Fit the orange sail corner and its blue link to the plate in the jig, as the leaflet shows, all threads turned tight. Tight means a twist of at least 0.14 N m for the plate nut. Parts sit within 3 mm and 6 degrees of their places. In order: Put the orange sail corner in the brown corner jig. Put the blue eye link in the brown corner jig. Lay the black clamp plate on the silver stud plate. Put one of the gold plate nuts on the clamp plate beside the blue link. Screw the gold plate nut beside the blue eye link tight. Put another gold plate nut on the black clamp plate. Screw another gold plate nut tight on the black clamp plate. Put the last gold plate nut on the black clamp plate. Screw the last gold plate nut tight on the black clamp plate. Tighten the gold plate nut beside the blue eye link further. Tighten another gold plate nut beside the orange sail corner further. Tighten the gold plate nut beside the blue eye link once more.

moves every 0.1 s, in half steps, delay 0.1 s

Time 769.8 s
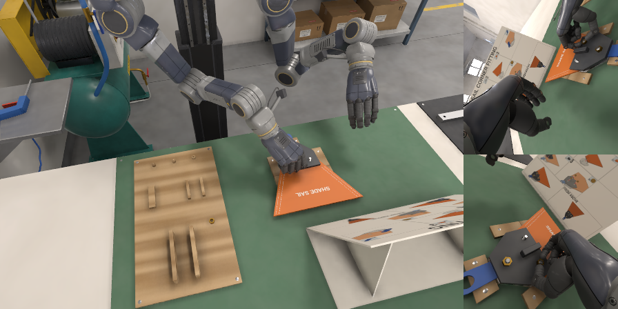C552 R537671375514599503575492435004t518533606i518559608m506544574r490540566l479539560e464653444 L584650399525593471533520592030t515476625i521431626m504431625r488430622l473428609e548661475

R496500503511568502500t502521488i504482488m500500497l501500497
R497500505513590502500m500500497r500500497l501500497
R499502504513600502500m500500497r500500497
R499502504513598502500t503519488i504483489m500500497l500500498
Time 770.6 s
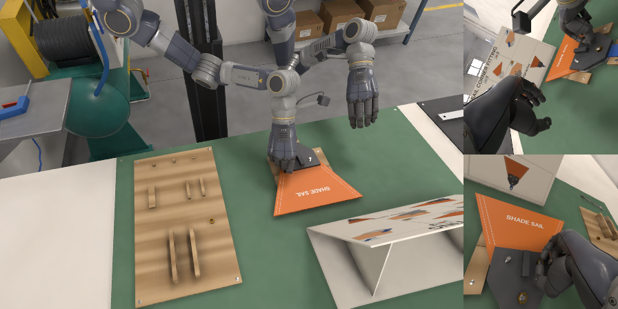C552 R536671376514599503482505402001t517535607i518558607m507544568r490540561l479539555e477642451 L584650399525593471533520592030t515476625i521431626m504431625r488430622l473428609e548661475

R498502500491432498500t500496500i500504500
R498500498489410496500t500496501
R498500498487400496500t500504500i500501501m500500504r500500504l500500504
R500498498485404497500
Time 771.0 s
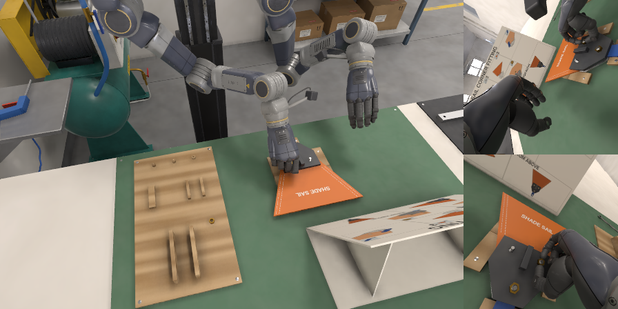C552 R537671376514599504525500403006t518531606i518562607m507544570r490540562l479539556e470649450 L584650399525593471533520592030t515476625i521431626m504431625r488430622l473428609e548661475

R500500500487414496500t500504500i499500500
R500500500493446497500t500502498i500497498e492504479
R498500498498484498500t501509494i502489494m500500498r500501498l500500498
R498500500504530499500t502517490i504482490m500500497r500500497
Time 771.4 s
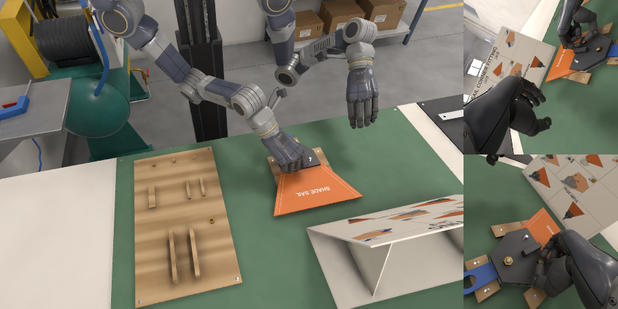C552 R537671375513599503575492434003t518535606i518561607m507544574r490540566l479539559e464653445 L584650399525593471533520592030t515476625i521431626m504431625r488430622l473428609e547661475

R496500501511568502500t502520488i504483489m500500497l501500497
R496500503513590504500t502521488i503482489m500500497r500500497l501501497
R496502503513600504500t502521487i504482489m500500497r500500497
R497502505513598502500m500500497l500500498e554456518
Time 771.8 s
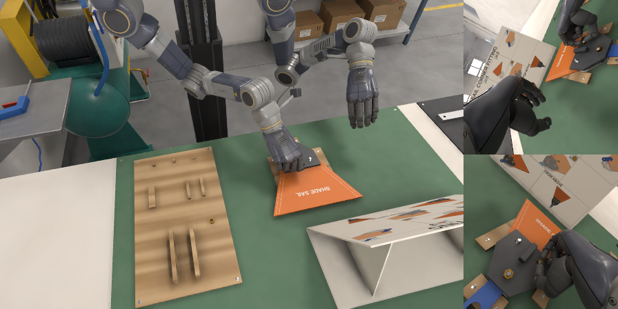C552 R537671375513599504541498409002t518535606i519559606m507544570r491540562l479539556e468650449 L584650399525593471533520592030t515476625i521431626m504431625r488430622l473428609e547661475

R497500505511586502500t502516490i502486492l500500499
R496500503507552503500t500506497i501495498m500500501r500500501
R498500502502514502500t500499499i501501500m500500502l500500501
R498502502498470498500t500497500i500502500
